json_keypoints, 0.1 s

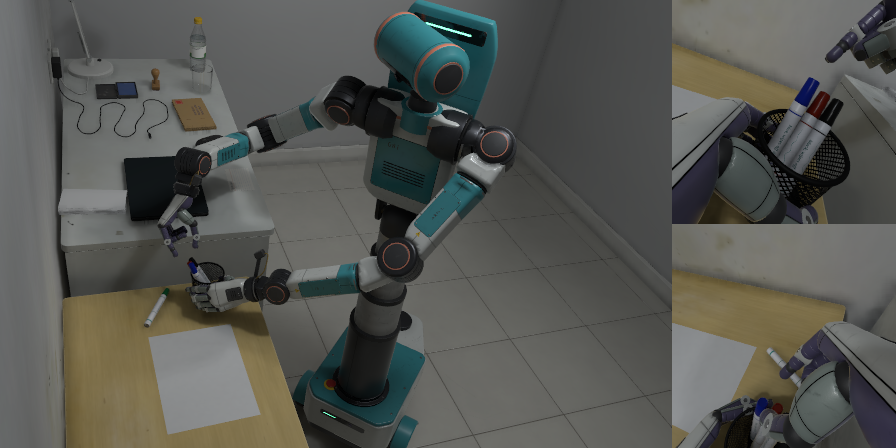R 403 -432 176, 18 62 -77, 70 -62 -34, 20, tips 15 21 122, 15 74 123, 6 36 86, -8 31 78, -18 32 71. L 376 -377 56, -37 -79 -50, -91 42 0, 79, tips 15 -2 122, 21 -100 120, 4 -92 123, -12 -93 120, -28 -92 103. Camera 1488 370 1267, -76 -28 -59, -44 89 13
{"right": {"points": [380.8, -505.7, 267.4, 388.7, -419.3, 182.2, 416.6, -443.9, 168.9], "thumb": [15.3, 20.8, 121.6], "index": [15.4, 74.2, 122.9], "middle": [5.8, 36.3, 86.4], "ring": [-8.3, 31.0, 78.2], "little": [-18.3, 32.2, 70.6]}, "left": {"points": [419.8, -283.1, 115.8, 330.8, -356.5, 56.4, 420.4, -398.4, 56.2], "thumb": [15.2, -2.2, 122.2], "index": [21.3, -100.2, 120.1], "middle": [4.1, -92.0, 123.0], "ring": [-12.4, -92.7, 119.6], "little": [-28.1, -92.2, 102.7]}}

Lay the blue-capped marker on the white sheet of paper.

{"right": {"points": [380.7, -497.4, 253.7, 391.7, -412.8, 167.6, 415.7, -433.9, 156.5], "thumb": [15.3, 23.9, 121.6], "index": [15.3, 70.9, 122.9], "middle": [6.0, 36.1, 86.5], "ring": [-8.3, 30.7, 78.0], "little": [-18.1, 33.2, 70.9]}, "left": {"points": [419.4, -283.2, 115.9, 337.5, -359.8, 56.1, 413.5, -395.3, 56.1], "thumb": [16.1, -21.6, 121.1], "index": [21.2, -92.2, 121.8], "middle": [4.1, -85.8, 122.8], "ring": [-12.4, -92.4, 119.6], "little": [-28.2, -92.3, 102.7]}}
